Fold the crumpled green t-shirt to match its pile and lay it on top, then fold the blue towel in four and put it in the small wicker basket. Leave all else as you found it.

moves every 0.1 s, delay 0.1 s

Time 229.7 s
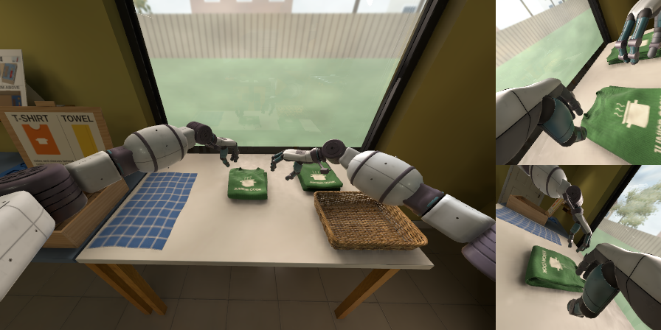C535 R540619403465592519419460543060t521518653i530598655m505599654e635581285 L477616424512598512435518426028t522466653i530418655m506418654e385563308 E500535

R496501485501499503500 L488502472505511492500
R496502484501499503500 L488503470505512492500
R497503485501499503500 L489504469505512492500e473518473
R497503486501498503500 L490505467505511492500e475518472
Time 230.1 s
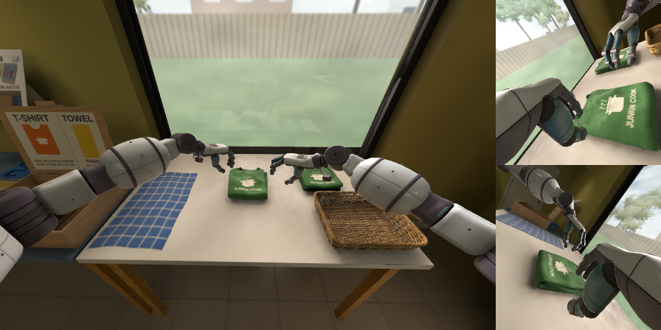C535 R538619397461590521420456542060t521518653i530598655m505599654e637583281 L473617413524596517427529439028t522466653i530418655m506418654e376569300 E500535

R497503486501498503500 L490505466505511492500e477521470
R496502486501499503500 L490507465505511492500e480524469
R496504485501499502500 L491510463505511492500e482526468
R497502487501499502500 L492509466505510492500e485523471
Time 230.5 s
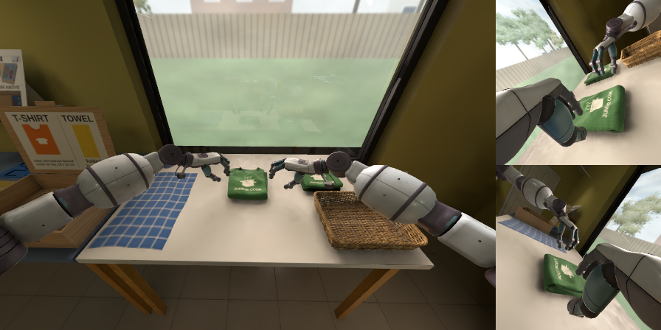C535 R537620390457588522421452539060t521518653i530598655m505599654e640586275 L469619396538590521422544456028t522466653i530418655m506418654e363580283 E500535

R498503490501499502500 L494508473504509494500
R499502495 L497506483502506496500
L499504493
R500501500
